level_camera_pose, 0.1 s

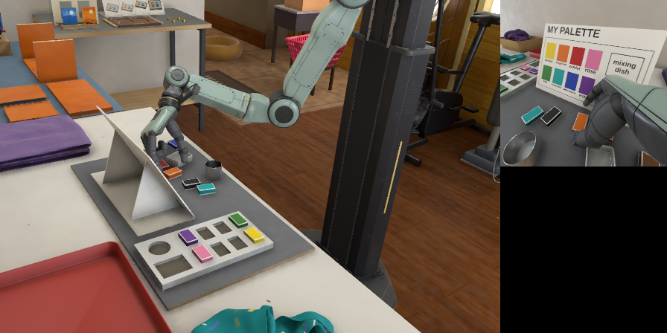R -187 637 1185, 38 84 -39, -72 0 -70, 44, tips 20 13 149, 20 99 150, 8 53 89, -14 49 80. Base. Camera 689, 3 47 88, 100 -6 0
R453659546538584461428500430044t500500500i500500500m500500500r500500500 B500500500

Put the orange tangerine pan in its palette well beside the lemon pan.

R453660546538584461428500430043t500502500i500498500
